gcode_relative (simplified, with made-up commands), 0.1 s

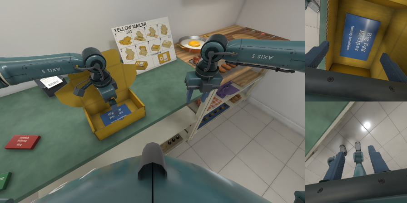R 455 -174 151, 0 -1 -100, 4 -100 1, 50. L 462 181 111, 0 0 -100, 82 58 0, 108. Base. Head 0 48. Camera 108 0 522, 67 0 -74, 0 -100 0

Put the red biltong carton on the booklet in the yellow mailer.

T2 G91 G1 X-10.4 Y13.3 Z1.8 A0.0 B0.2 C-1.4 S103.7
